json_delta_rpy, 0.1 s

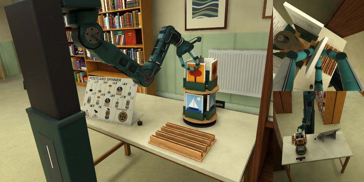R 588 -226 1076, 9 -50 -86, -100 -6 -7, 20, tips 0 -25 153, 13 8 151, -13 8 150. Base. Camera -429 -679 1333, 71 62 -32, 64 -77 -8

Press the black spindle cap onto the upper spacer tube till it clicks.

{"arm": {"position": {"x": 0.0, "y": -0.4, "z": -0.2}, "grip": 0.24, "thumb": {"thumb_x": 0.0, "thumb_y": 1.1, "thumb_z": -0.2}, "index": {"index_x": -0.1, "index_y": -0.2, "index_z": 1.0}}}
